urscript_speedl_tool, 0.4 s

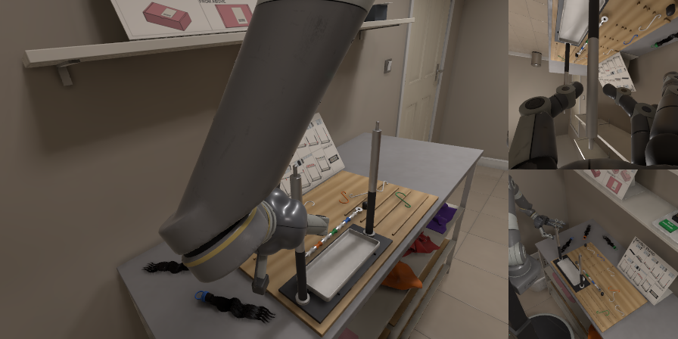R 38 305 424, 35 55 76, -90 -3 43, 32, tips 0 -29 176, 30 113 167, 0 26 178, -30 111 167. Base. Camera 588, -5 42 91, 99 12 0

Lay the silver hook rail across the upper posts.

speedl(in_tool([0.023, 0.000, -0.062, 0.00, 0.00, 0.00]), a=5)
rq_move(201)
set_thumb([0.000, 0.000, 0.000])
set_index([0.000, 0.014, -0.012])
set_middle([0.000, 0.000, 0.000])
set_ring([0.000, 0.014, -0.009])
set_base([0.000, 0.000, 0.000])
